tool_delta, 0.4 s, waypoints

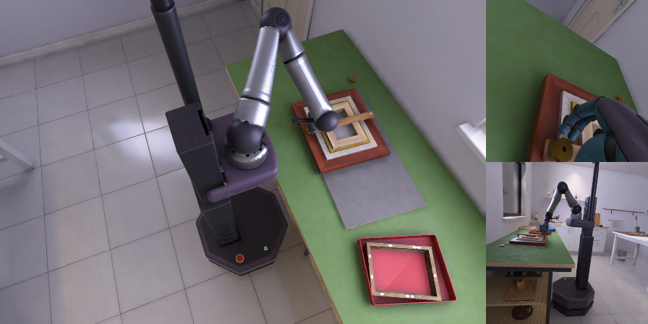R 245 1072 689, 2 100 -1, 6 1 100, 36, tips 15 21 124, 24 72 125, 6 72 125, -10 41 66, -21 39 59. Base. Camera 1989, -4 90 44, 100 4 0

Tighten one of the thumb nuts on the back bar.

R499498500499501386501t500500500i500501500m500500500r500500500l500500500 B500500500
